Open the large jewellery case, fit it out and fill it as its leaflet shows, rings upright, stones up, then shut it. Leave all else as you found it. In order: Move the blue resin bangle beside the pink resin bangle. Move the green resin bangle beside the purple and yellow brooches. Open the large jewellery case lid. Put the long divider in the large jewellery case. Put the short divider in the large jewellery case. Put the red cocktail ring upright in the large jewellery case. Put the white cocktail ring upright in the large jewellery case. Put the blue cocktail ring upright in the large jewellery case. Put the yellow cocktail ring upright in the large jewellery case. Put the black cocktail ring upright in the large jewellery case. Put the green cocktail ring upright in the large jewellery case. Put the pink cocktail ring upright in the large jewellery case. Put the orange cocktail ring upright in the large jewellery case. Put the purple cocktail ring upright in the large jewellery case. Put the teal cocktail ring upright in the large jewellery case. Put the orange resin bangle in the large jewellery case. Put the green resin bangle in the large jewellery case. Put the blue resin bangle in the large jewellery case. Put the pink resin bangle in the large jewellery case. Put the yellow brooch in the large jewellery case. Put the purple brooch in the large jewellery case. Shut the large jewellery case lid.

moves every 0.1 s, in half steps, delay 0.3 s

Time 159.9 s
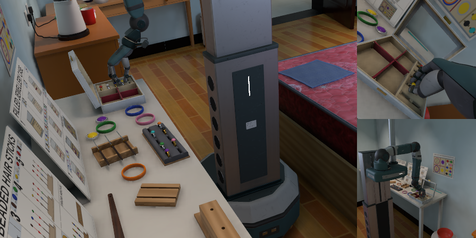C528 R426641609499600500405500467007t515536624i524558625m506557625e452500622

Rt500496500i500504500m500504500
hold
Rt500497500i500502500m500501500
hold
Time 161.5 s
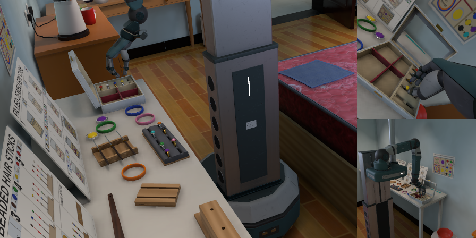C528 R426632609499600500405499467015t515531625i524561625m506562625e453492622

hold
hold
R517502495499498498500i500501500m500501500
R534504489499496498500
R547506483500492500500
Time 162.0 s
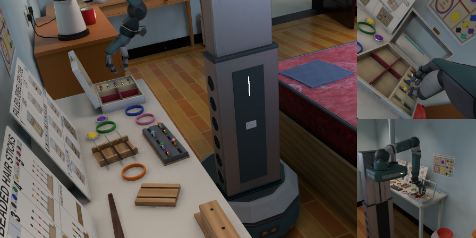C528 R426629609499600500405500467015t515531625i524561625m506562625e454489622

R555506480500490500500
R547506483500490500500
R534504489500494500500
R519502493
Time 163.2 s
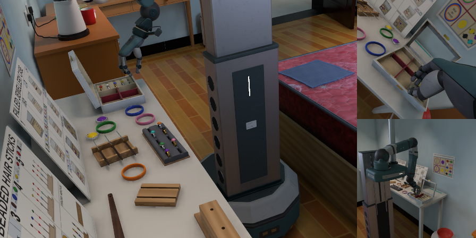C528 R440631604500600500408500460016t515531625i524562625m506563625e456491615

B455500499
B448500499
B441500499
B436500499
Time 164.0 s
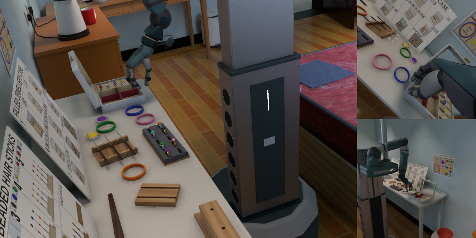C528 R453631566500600500408500460016t515531625i524562625m506563625e468491581

B435500499
B438500499
B444500499
B450500499
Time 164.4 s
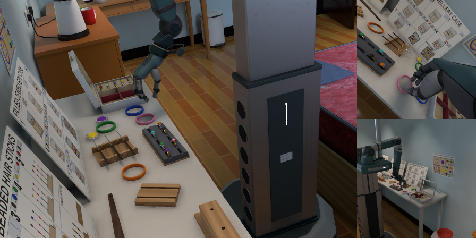C528 R462631538500600500408500461016t515531625i524562625m506563625e477491553

B458500500
B465500500
B474500500
B484500499
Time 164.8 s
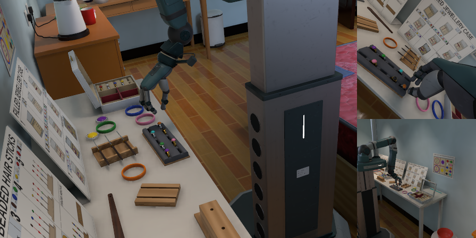C528 R470631516500600500408500461016t515531625i524562625m506563625e485491530

hold
hold
hold
hold
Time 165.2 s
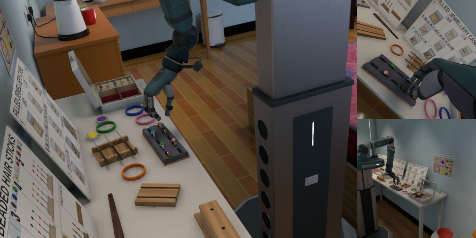C528 R473631507500600500408500461016t515531625i524562625m506563625e489491519

hold
R503518501
R505536502
R505542502
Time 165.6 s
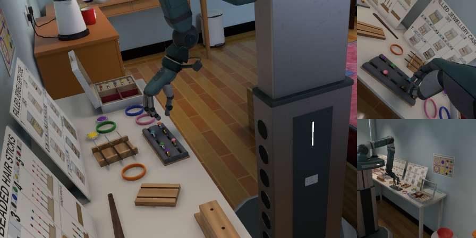C528 R473631507500600500408500461016t515531625i524562625m506563625e489491519

R504542500
R503532501
R500522500
hold
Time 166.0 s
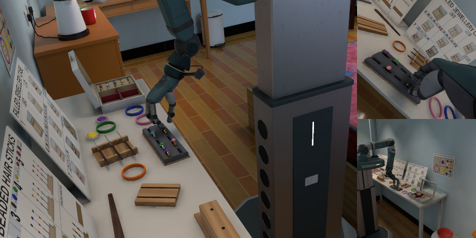C528 R473638508500600500408500461016t515531625i524562625m506563625e488497518

hold
hold
Rt500505500i500495500m500496500
hold
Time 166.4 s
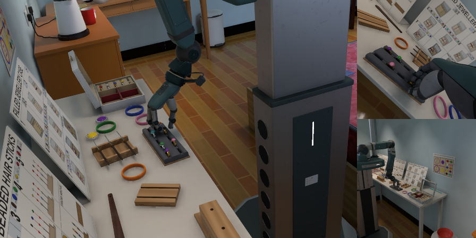C528 R474643508500600500408500461016t515531625i524563625m506563625e487503518

Ri500495500m500496500
Rt500502499i499499499m500501500
Rm500501500
Rt500503499i499498499m500499500
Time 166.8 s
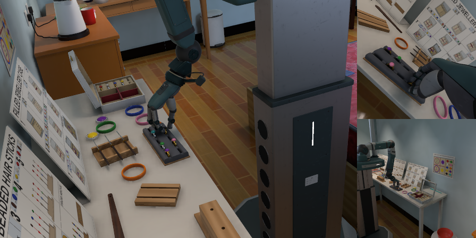C528 R474642508500600500408500461009t515535625i524559626m506560625e487502518

hold
hold
Ri500498500
hold
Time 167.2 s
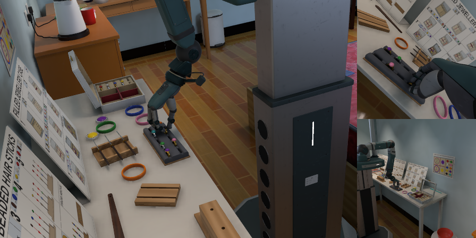C528 R474642508500600500408500461008t515536624i523559625m506560625e487502518

R500492500
R500480500
R500466500
R501458502500500500500
R500458500
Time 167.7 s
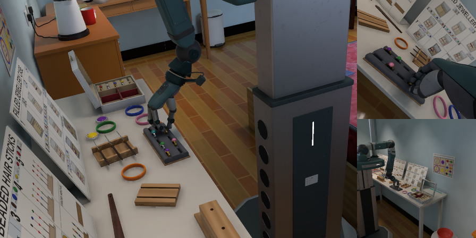C528 R474642508500600500408500461007t515536624i524558625m506559625e487502518

R500466500
R500480500
hold
hold
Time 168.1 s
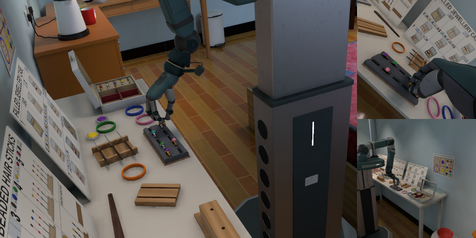C528 R474634508500600500408500461007t515536624i524558625m506559625e489494518

hold
R481498512501506497500
R460494524503510492500
R455494529503510490500
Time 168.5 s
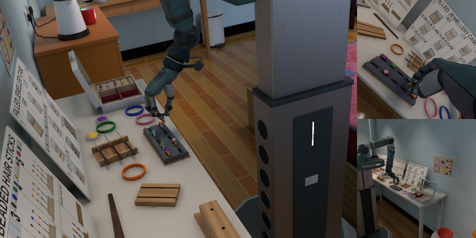C528 R473631508500600500408500461007t515536624i524558625m506559625e489491519

R463494526503510492500
R476496516
hold
hold
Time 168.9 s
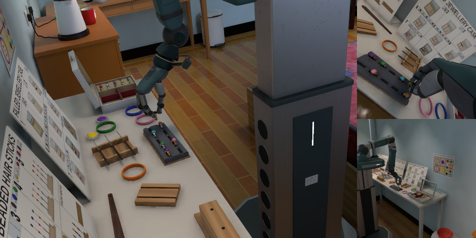C528 R466631512505600501406506467007t515536624i524558625m506559625e488489523

hold
B502500500
B509500500
B518500500
B528500500
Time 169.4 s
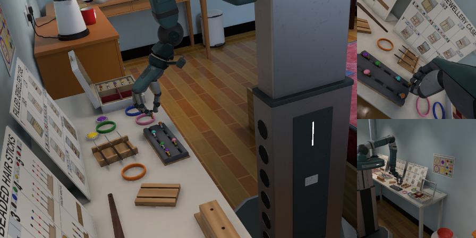C528 R464630514506600502405507469007t515536624i524558625m506559625e487488525

B537500500
B546500500
B553500501
B558500501
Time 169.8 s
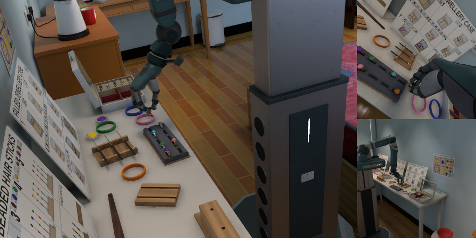C528 R462630520506600502405507469007t515536624i524558625m506559625e485488532

B563500501
B566500500
B568500501
B569500501
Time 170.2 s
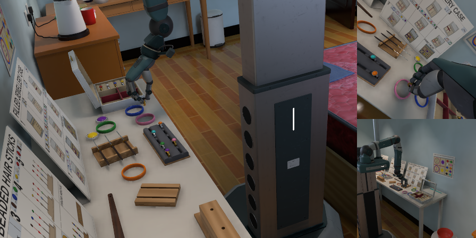C528 R455630542506600502405507469007t515536624i524558625m506559625e478488553

B568500501
B566500500
B562500500
B557500500
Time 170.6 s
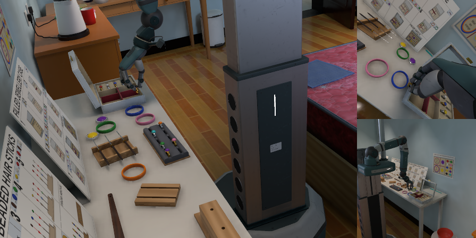C528 R446630569506600502405507468007t515536624i524558625m506559625e469488581

B551500501
B543500501
B535500500
B526500500
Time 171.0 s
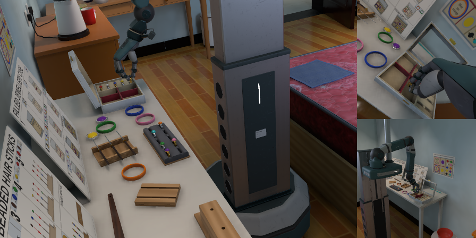C528 R437630595506600502405507468007t515536624i524558625m506559625e460488607

B517500500
hold
hold
hold
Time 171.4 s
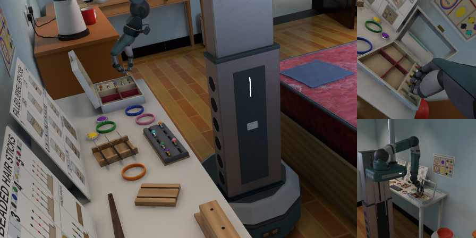C528 R432630610506600502405507468007t515536624i524558625m506559625e455488622

hold
hold
hold
hold
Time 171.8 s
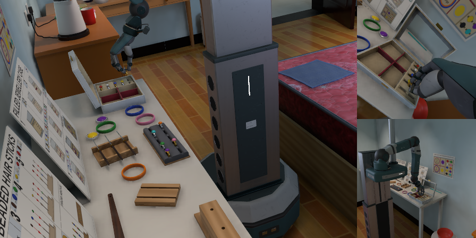C528 R432630611506600502405507468007t515536624i524558625m506559625e454488623

R505518496500498500500
R508536493t500504499m500498498
R508538493500498500500t500505499m500497499
R506532498i500498499
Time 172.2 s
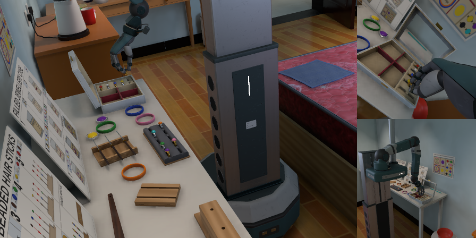C528 R431630611506600502405507468007t515536624i524558625m506559625e454488623

R505524502t500504499m500498499
R503516503t500503499
R503508501
hold
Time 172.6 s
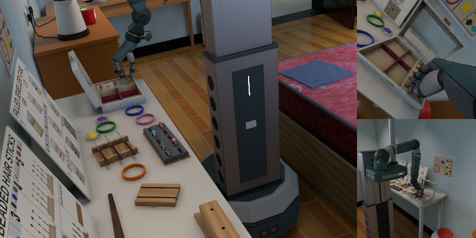C528 R433638610506600502406507467006t515537624i524558625m506559625e453495621

Rm500499500
hold
R500500500
Rt500502500i500499500
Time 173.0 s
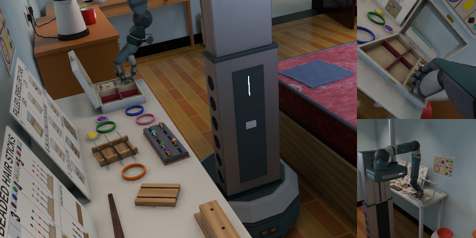C528 R433640610506600502406507467006t515537624i524558625m506558624e453497621

Rt500501500i500499500m500499500
Rt500498500i500502500m500502500
Rt500497500i500503500m500503500
hold
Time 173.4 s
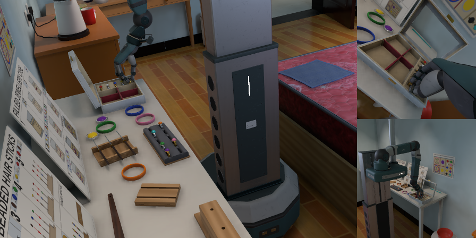C528 R433640610506600502406507467007t515537624i524558625m506559625e453497621

Rt500498500
hold
hold
hold
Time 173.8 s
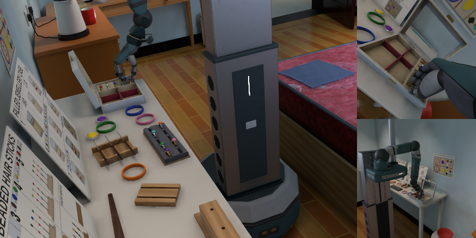C528 R433640610506600502406507467011t514534624i524560625m506561625e453497621

hold
R500496500
R500488500
R500478500t500499500m500499500
R500464500m500499500
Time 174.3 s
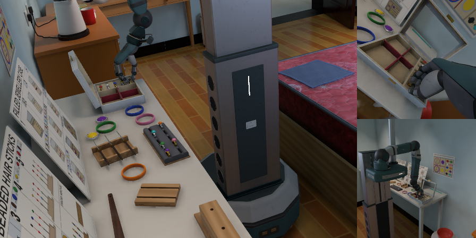C528 R433640610506600502406507467013t514533624i524561625m506561625e453497621

R502456499t501499500i500501500m500500501
R500458500m500501500
R500470500
R500486500
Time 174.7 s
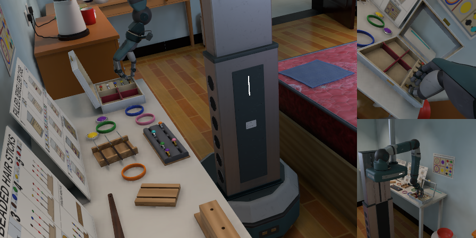C528 R433635611506600502406507467013t514533624i524561625m506561625e454493622

hold
hold
R500504483500496504500t500499500m500501500
R499510464497490508500
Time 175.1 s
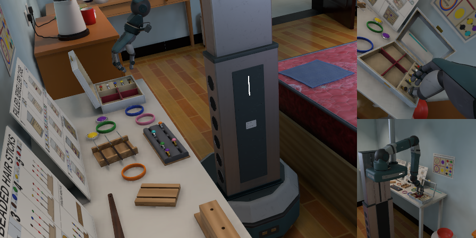C528 R433629610506600502406507467014t515532624i524562625m506562625e455486622

R499512460497490508500
R500510468497492508500
R501504480
R502502493
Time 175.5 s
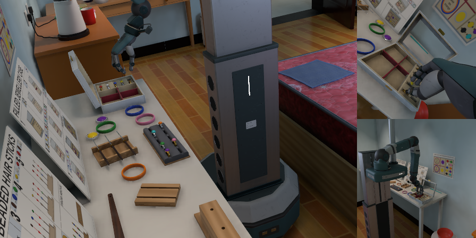C528 R433630607503600501407504464015t515532624i524562625m506562625e456488620

hold
hold
hold
B496500500
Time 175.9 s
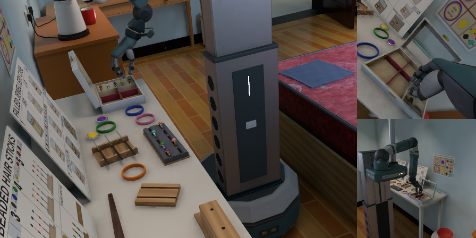C528 R433631602500600500408500460016t515531624i524562625m506563625e456490616

B488500500
B479500500
B471500500
B464500500
B456500500
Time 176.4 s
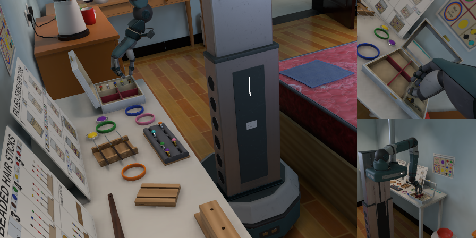C528 R433631601500600500408500460016t515531624i524562625m506563625e457490614

B450500500
B444500500
B439500500
B435500500
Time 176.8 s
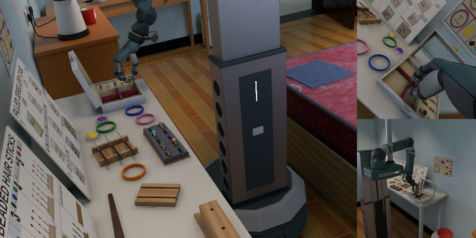C528 R438631586500600500408500460016t515531624i524562625m506563625e462490600

B433500500
B430500500
B429500500
B429500500
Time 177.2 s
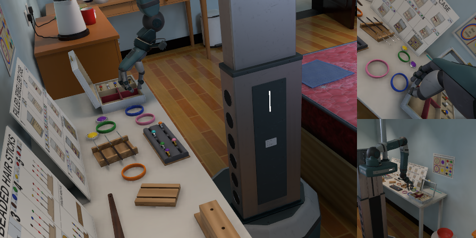C528 R447631561500600500408500460016t515531624i524562625m506563625e470490575

B431500500
B433500500
B436500500
B440500500
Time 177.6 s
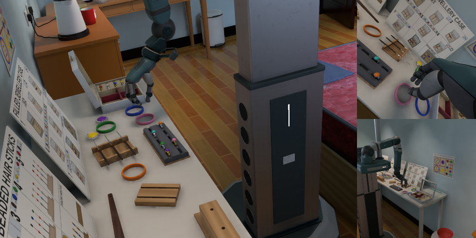C528 R457631532500600500408500460016t515531624i524562625m506563625e480490546

B445500500
B451500500
B458500500
B465500500
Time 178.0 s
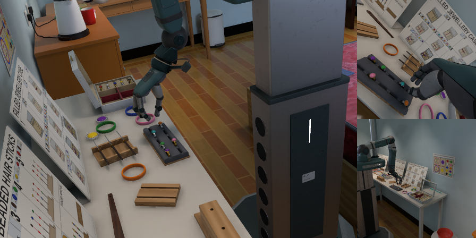C528 R466631505500600500408500460016t515531624i524562625m506563625e489490520

B473500500
B481500500
B490500500
hold
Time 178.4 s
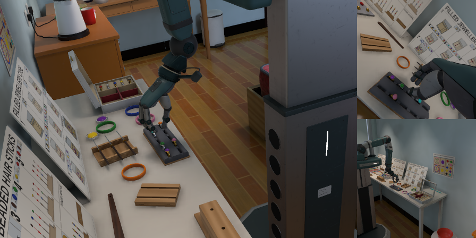C528 R472631487500600500408500460016t515531624i524562625m506563625e495490502

hold
hold
hold
hold
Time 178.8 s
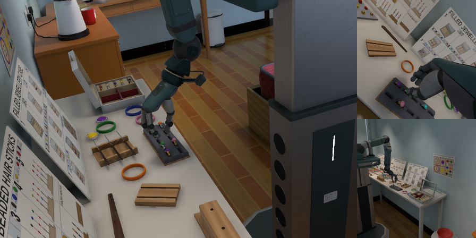C528 R474631482500600500408500460016t515531624i524562625m506563625e497490497

hold
hold
R498516507500502500500
R494534513500504500500
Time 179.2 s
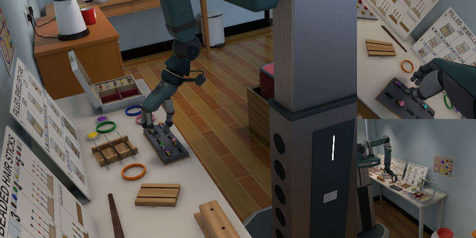C528 R473631483500600500408500460016t515531624i524562625m506563625e497490497

R494542513
R495542509500502500500
R498534505
R501522502
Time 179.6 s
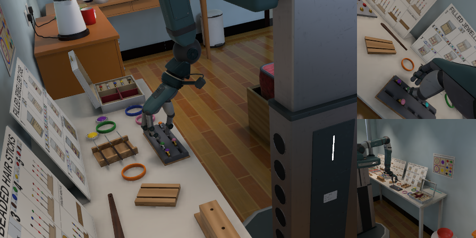C528 R473635484500600500408500462016t515531624i524562625m506563625e496494498

R501510502
R500504500
hold
hold
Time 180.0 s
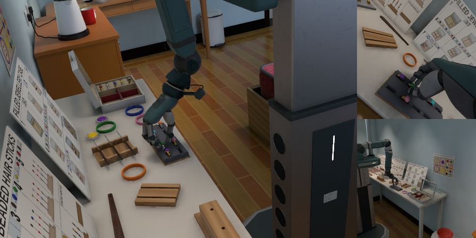C528 R472642485500600500407500462016t515531624i524562625m506563625e494501498

R500498500
hold
hold
hold
Rt500505500i500495500m500496500
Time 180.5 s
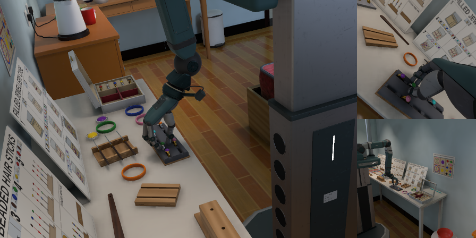C528 R472643485500600500407500462016t515531624i524562625m506563625e494502498

hold
Rm500495500
Rt500503499i499499499m500499499
Ri499499499
Rt500503499m500499500
Ri500498500
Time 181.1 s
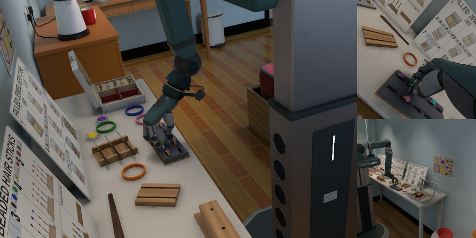C528 R472643485500600500407500462008t515535625i524558625m506559625e494502498

hold
hold
hold
R500490500
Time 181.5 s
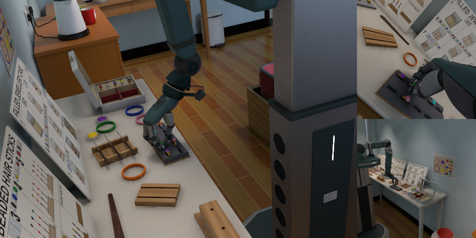C528 R472643485500600500407500462007t515536624i524558625m506559625e494502498

R500478500
R500466500
R503460501
R500460500
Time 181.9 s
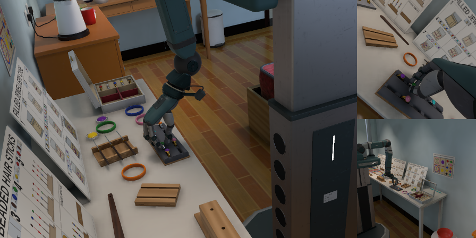C528 R472642485500600500407500462007t515536624i524557625m506559625e494501498

R500466500
R500480500
hold
hold
